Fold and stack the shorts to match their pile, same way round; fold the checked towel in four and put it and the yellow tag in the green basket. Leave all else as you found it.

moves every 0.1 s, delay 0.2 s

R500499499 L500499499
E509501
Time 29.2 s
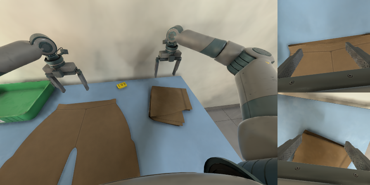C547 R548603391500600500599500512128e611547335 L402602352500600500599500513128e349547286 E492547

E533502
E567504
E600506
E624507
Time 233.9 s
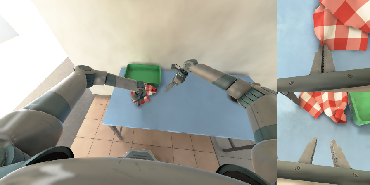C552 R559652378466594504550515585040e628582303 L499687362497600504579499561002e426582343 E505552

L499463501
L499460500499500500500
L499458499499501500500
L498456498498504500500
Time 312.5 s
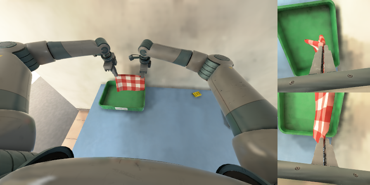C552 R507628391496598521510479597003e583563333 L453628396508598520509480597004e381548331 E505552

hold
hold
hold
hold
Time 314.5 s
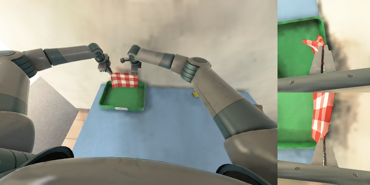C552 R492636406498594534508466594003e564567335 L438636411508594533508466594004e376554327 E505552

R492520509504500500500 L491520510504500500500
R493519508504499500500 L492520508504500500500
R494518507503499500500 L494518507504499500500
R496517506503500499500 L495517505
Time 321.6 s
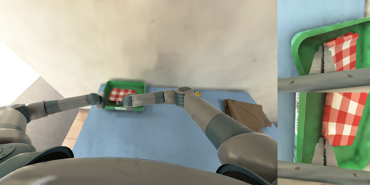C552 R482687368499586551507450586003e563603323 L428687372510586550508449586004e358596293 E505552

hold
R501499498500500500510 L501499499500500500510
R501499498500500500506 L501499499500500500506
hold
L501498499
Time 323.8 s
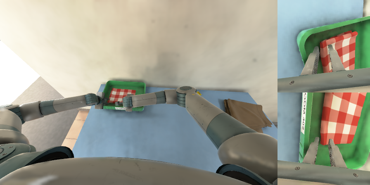C552 R481682363499586550508450586029e565602323 L428682368510586549508450586028e355593291 E505552

R502473488496500500500 L499473488496500501500
R503471488495500500500 L498471488495500500500
R503470488495500500500 L496469489495500500500
R504468489495500500503 L496468490495500500503
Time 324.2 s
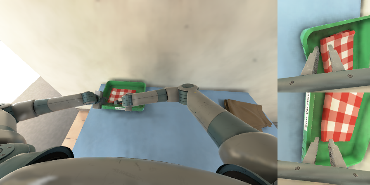C552 R481675359498588548508452588029e566598325 L427675364509588547508452587028e352589290 E505552

R504470489495500500500 L497469489495500501500
R504471489495500500500 L497471490495500501503e495482503
R504474490494500500500 L497474490494500501500e496483504
R504476491494500501500 L496476491494500501500
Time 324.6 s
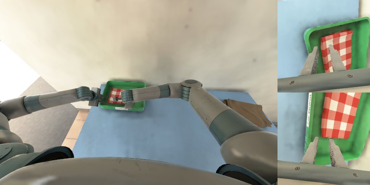C552 R482664355498590543508458590032e568593327 L426665360509590542508457590031e349583289 E505552

R504479491494500501500 L497479491494500500500
R504481492495500501503 L497481492494500500500
R503484492495500500500 L497483493495500500500
R503486494496500500500 L498486495496500501500
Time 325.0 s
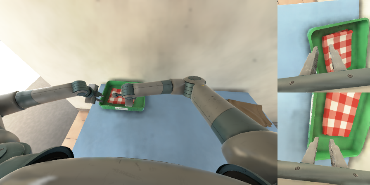C552 R484656352497593536508464593032e570588329 L424656358508593536508464593032e348577290 E505552

R502491496 L499491496
hold
hold
hold
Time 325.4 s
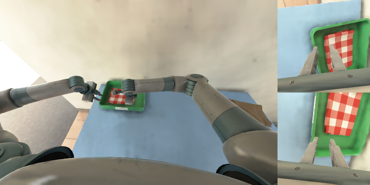C552 R484652351497595532508468595035e571586330 L423652356508595531508468594032e347574290 E505552

R508498500500502501500 L501497498500500500503
R516497502500503501503 L501494496500500500504
R525496503499505502500 L501491494499501501500
R530495503499506502503 L502489492499502501500
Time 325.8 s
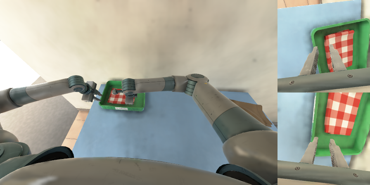C552 R485651350497595531508469595035e571586330 L423651356508595531509469595032e347574290 E505552

R534495504499507502500 L502488491499502501500
R536494505499507502504e533495494 L502487490499502501504
R540494506499508502500e537493493 L501485489499502502500
R543494507499509503503 L501484489499503502503
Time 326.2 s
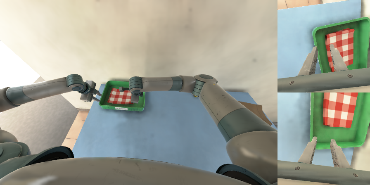C552 R495650352497595530516470594045e580586328 L423648353507595529511470595041e346573289 E505552

R547494507499509503500 L501483488499503502500
R550494508499510503504 L502482488499503502500
R552493508499510503500 L502482487498503502500
R555494509499511503505 L502481487498503502505
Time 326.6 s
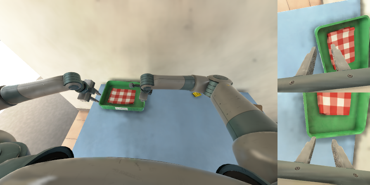C552 R508648354497595530526472593048e594584325 L423643350507596528514471595043e346571289 E505552

R557494510498511504500 L502481486498503502500
R559495511498512504504 L502481486498503502500
R560496511498512504500 L502481486499503502500
R561496511499513504505 L502481486499503502505
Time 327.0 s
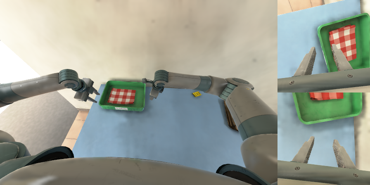C552 R528646358497596528540475588061e610582318 L423636345505596526518474595048e345568289 E505552

R562497512499513504500e542489470 L501481487499503502500
R563498513499512504503 L501482487498503502500
R564499513498512504500 L501483488498503502500
R564499514498511504504 L502484488498503502504
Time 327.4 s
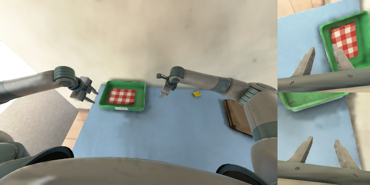C552 R549645362496596527554479582069e626580307 L424630341504597525522475594053e344566289 E505552

R565499514499512503500 L502484489
R565500514499511503503 L501485489499502501500
R564500514499511503500 L501487490499502501500
R563500515499511503504 L500488491499502502503
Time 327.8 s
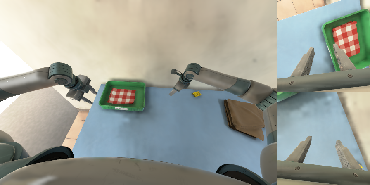C552 R568645367495597526564483575073e638576296 L424626338503597523525477594057e344564289 E505552

R562500515499511503500e516491481 L501490493499502501500
R562500516499511503503 L501492494499502501500e501494504
R561500515499511503500 L500494496
R559500515499511503503
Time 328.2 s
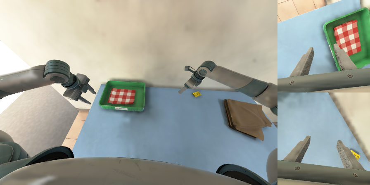C552 R590645372494597525574487566080e645574288 L424621335502598522528479594060e344563290 E505552

R557501514499510503500
R555501515499510503503
R553502514500509503500
R551502514500509503500
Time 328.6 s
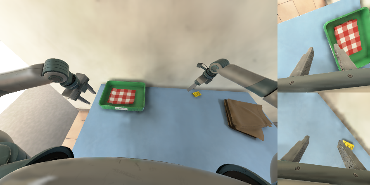C552 R610646378494597524582492556086e648572283 L424620334502598521529479593060e343561290 E505552

R548502513500509502500
R545502512499508502505
R541502511499508502500e493499512
R538502511499507501500e492498513
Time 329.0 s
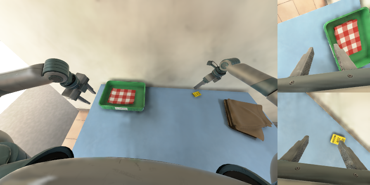C552 R630647383492597523589496546094e648572283 L424620334502598521529479593060e343561290 E505552

R534502510500507501500
R531501509500506501500 L500500498
R527501507500505501500
R523501506500504501503
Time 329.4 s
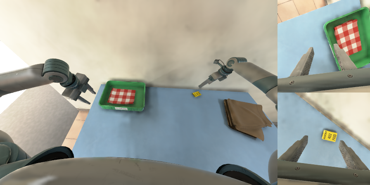C552 R643648387492597523592499539094e646571286 L424620334502598521529479593060e343561290 E505552

R514501504
hold
R501499500
R500498499
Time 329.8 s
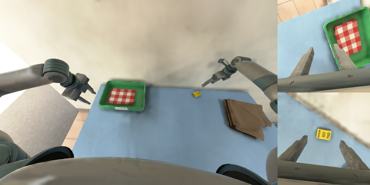C552 R651649389491597523594501535097e644572290 L424620334502598521529479593060e343561290 E505552

hold
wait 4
R498499499 L499499500
hold
hold
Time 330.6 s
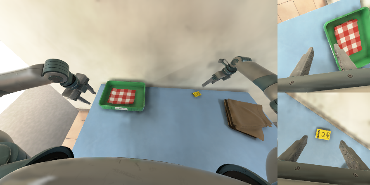C552 R651649389491597523594500535097e644572290 L424620334502598521529479593060e343561290 E505552

L499500499
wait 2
R499500499 L500501499
R499506499e497507504 L500507499e501509502
R499515499e497515504 L500515499e501517502
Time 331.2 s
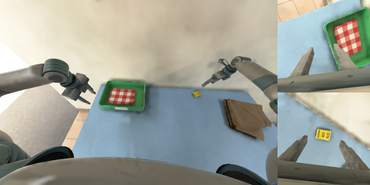C552 R651649389491597523594500535097e644572290 L424620335502598521529479593060e343561289 E505552

R500524499e497524504 L500524499e501524501
R500529499e497528504 L499529499e501528501
R500529499e497530503 L499530499e501529501
R500528498e497529503 L499529499e501529501
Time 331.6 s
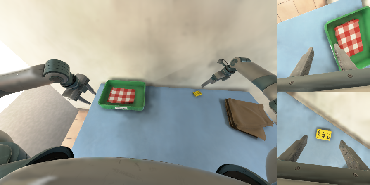C552 R651650389491597523594500535097e644573290 L424621335502598521529479593060e343562290 E505552

R500523498e498526503 L500524499e501526502
R499523498e498525503 L500523498e501525502
R499523499e498525503 L500523498e501525502
R499524499e497527504 L500524499e501527502
